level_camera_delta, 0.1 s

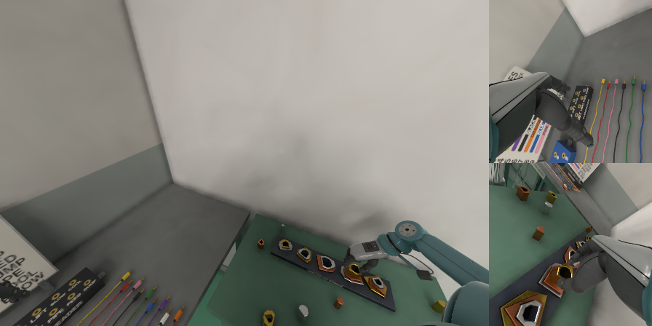R 396 621 321, 0 100 1, -97 0 23, 20, tips 15 22 124, 16 69 125, 6 45 63. L -471 432 113, 0 100 0, 42 0 -91, 96, tips 15 12 123, 21 -106 124, 4 -106 125. Base. Head -25 30. Camera 689, 0 50 87, 100 0 0

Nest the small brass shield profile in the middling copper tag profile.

R500501501500498500485t502516496i501484495m500500500 L500500500 B500500500 E501501
